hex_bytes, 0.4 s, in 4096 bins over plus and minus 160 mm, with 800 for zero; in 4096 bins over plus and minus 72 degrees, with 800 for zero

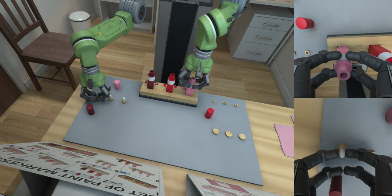R -191 567 477, 0 100 -8, 100 1 6, 7, tips 18 -12 130, 18 10 131, -18 8 129, -18 -9 129. L 206 486 500, 0 100 0, -96 0 27, 6, tips 19 11 130, 18 -11 130, -18 -9 130, -18 11 131. Base. Camera 1326, 3 76 65, 100 -4 0

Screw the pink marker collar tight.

800800800800800800F9D8008008008008008008008008008008008007FC80480080A7FDA20D6780086481680076E81D80076F81880089981D800800800
